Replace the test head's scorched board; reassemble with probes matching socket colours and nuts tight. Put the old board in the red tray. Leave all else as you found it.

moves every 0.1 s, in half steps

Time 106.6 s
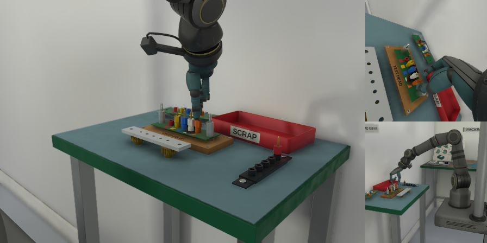C516 R509535395500600500519500598012t513522605i513557606m506536562e462459310

R501536502500502500500
R500520500
hold
hold
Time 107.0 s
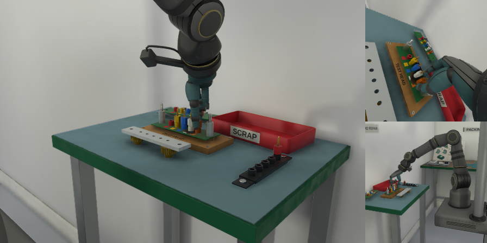C516 R508539395500600500520500598012t513522605i513557606m506536562e464460311

hold
hold
hold
R502500499
R504500498
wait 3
Rt500503500i500496500
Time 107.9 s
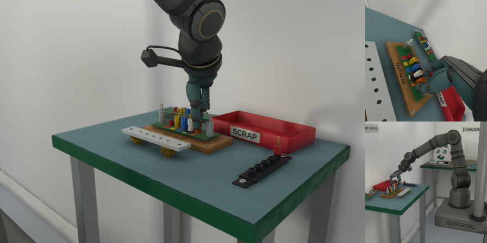C516 R509539395500600500520500598012t513522605i513557606m506536562e464460310

Rt500505500i500494500
Rt500505500i500494500
Rt500505500i500493500
Rt500505500i501493500
